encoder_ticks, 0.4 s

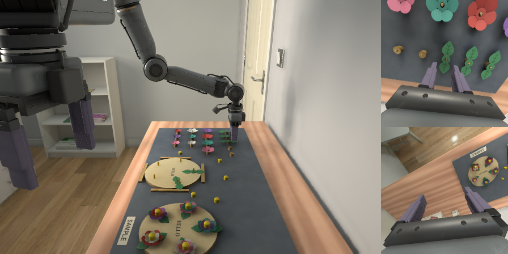R joints -24 102 9 126 -71 0 130, 325 -430 374, 0 0 -100, 0 100 0, 94. L joints 10 10 22 64 -23 -76 14, 444 433 51, -1 0 -100, -26 97 0, 37. Torso joints 747. Base. Camera 580 -662 530, -28 89 -37, 96 29 -1
1777,3209,2153,3484,1235,2050,3524,94,2163,2162,2299,2774,1785,1180,2209,37,747,0,0,2048

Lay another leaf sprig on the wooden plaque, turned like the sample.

1777,3209,2153,3484,1235,2050,3524,94,2173,2171,2281,2730,1800,1214,2205,37,747,0,0,2048
